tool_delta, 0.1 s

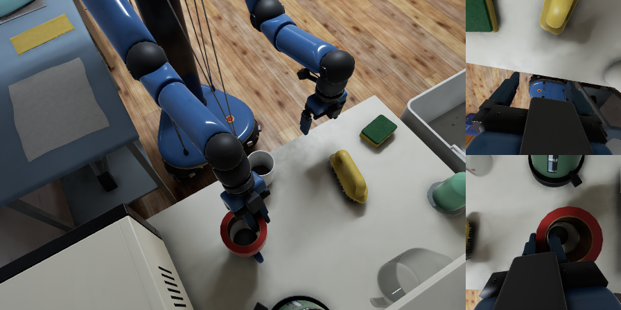R 9 729 193, 29 87 -40, -80 -1 -60, 26. L 197 768 495, 0 100 0, -87 0 -49, 94. Camera 859, -6 89 46, 100 7 0

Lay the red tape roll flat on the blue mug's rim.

R497500504500500500474 L500500500
